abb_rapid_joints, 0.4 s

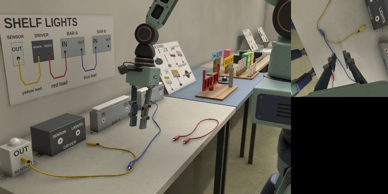R joints 25 45 28 115 -23 25 -68, 469 35 871, 2 17 -99, 100 -9 0, 28. Torso joints 429. Base. Camera -6 778 1200, 50 -83 -27, -86 -52 0
MoveAbsJ [24.7,44.8,27.7,115.4,-22.8,24.7,-68.3], vmax, fine, tool0;
g_MoveTo 28.1;
Set_torso [429.4];
Set_base [0.0,0.0,0.0];

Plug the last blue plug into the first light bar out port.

MoveAbsJ [13.6,47.2,29.8,117.7,-28.9,23.5,-71.1], vmax, fine, tool0;
Set_base [0.1,0.0,0.0];
